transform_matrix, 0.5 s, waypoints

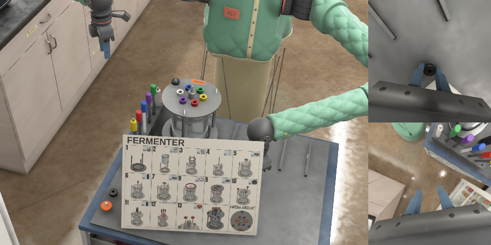R 556 -429 289, 0 0 -100, 78 63 0, 39. L 760 163 30, 1 0 -100, 73 68 0, 28. Base. Camera 1897 184 1304, -71 -17 -68, -25 97 2
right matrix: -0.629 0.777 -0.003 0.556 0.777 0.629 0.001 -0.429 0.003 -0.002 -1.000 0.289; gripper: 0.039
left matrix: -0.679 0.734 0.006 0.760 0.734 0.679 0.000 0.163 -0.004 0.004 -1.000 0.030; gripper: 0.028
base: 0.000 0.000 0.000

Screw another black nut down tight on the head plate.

right matrix: -0.629 0.777 -0.003 0.556 0.777 0.629 0.001 -0.429 0.002 -0.002 -1.000 0.290
left matrix: -0.806 0.592 -0.002 0.725 0.592 0.806 0.000 0.131 0.002 -0.001 -1.000 0.113; gripper: 0.000
